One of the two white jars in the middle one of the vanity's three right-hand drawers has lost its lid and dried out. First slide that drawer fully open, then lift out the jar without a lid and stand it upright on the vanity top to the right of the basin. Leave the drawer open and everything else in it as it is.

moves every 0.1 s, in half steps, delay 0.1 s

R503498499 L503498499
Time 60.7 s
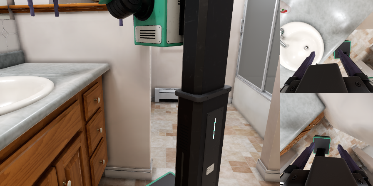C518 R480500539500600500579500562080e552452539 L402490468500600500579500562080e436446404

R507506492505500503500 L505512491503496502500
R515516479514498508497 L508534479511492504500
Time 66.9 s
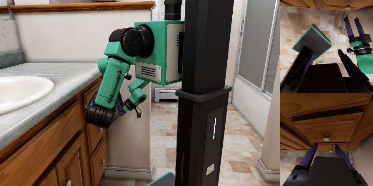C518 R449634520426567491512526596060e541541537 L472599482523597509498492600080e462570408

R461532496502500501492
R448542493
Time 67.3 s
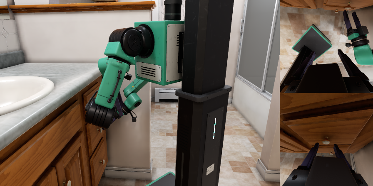C518 R440642519426566491511525596052e531544530 L472599482523597509498492600080e462570409

R464522498
R483510497
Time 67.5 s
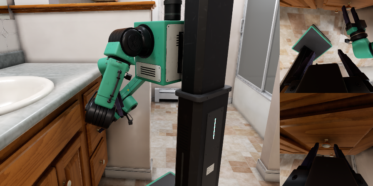C518 R435646518426567491511525596052e521546519 L472599482523597509498492600080e462570409

R496502500502500501497
hold
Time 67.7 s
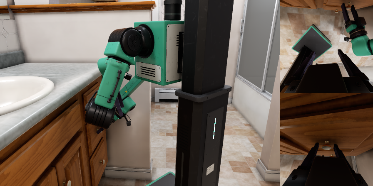C518 R434646518426567492511525596051e520547517 L472599482523597509498492600080e462570408

R503500499500500500460
R504498498500500500460
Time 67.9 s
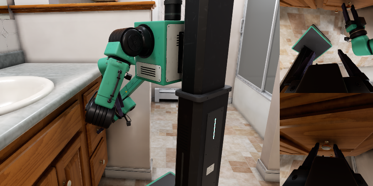C518 R434646518426567491511525596030e520547517 L472599482523597509498492600080e462570408

R504498500500500500490
R503498499500500500490
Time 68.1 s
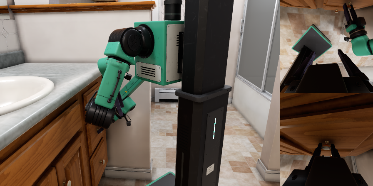C518 R434646518426567491511525596031e520547518 L472599482524597509498492600080e462570408

R507500500500500500490 L502500501
R523500497 L499504506501496503500
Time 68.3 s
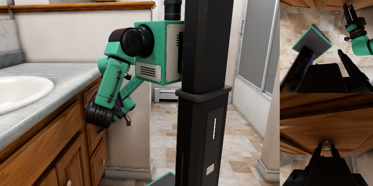C518 R434646518426567491511525596031e520547517 L472599482523597509498492600080e462570409

R544500493 L497506512502492504500e488496500
R569500490 L495510516503490506500e481494500
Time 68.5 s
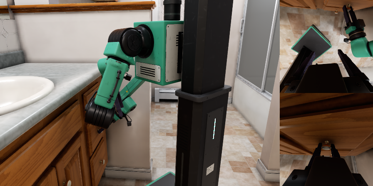C518 R437646518426566492512524596031e524547522 L471600483522597510495491599080e461570409

R587500486 L496512519503488506500e485494503
R597500485 L494512522503486506500
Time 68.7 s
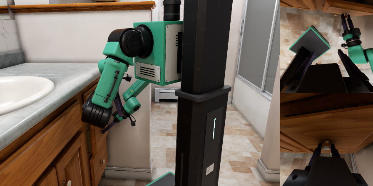C518 R443646517426567492512524596031e529548526 L471601485520597511492490599080e460569409

R600500484 L490512522504484509500
R605500483 L491512520503482511500
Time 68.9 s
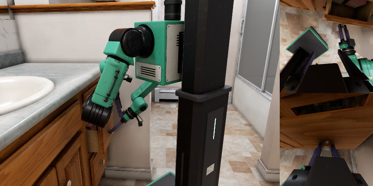C518 R456646516426567492512524596031e548552532 L469603488516598514485489598080e459569410

R607500484 L493510517501482510500
R607500484 L494508518499482509500
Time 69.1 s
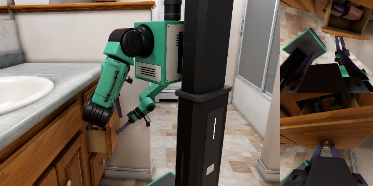C518 R467646514426567492511525596031e560554533 L468604490511598515479488597080e460570411

R604500485 L495506516499482509500
R604500485 L497506517498482508500
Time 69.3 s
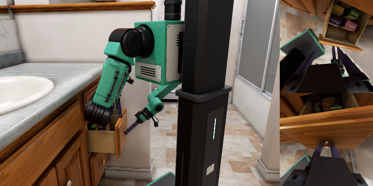C518 R478646513426567492511525596031e571554532 L468605492507599515473488596080e461571413

R604500485 L498506520496482507500
R604500485 L503508527495482504500
